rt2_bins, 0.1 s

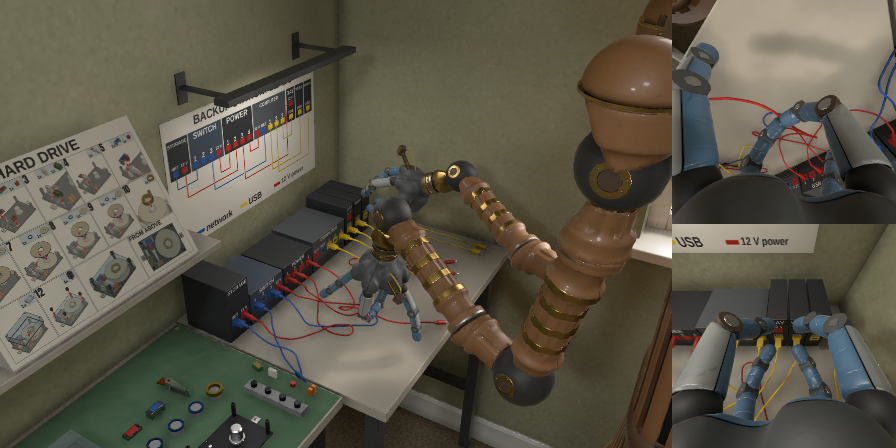R 762 -307 169, 90 0 -45, -32 -70 -63, 42, tips 0 -31 179, 31 0 179, 0 31 179, -31 0 179. L 562 67 73, 15 -1 -99, -6 100 -2, 0, tips 0 6 162, 115 0 177, 1 -7 163, -128 0 172. Base. Camera -12 1165 1011, 45 -74 -49, -85 -52 0

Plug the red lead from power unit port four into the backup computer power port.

0 128 128 128 128 128 128 200 128 128 128 128 128 128 128 128 128 128 128 128 126 137 119 128 133 128 255 128 128 128 128 128 128 128 128 128 128 128 128 128 128 128
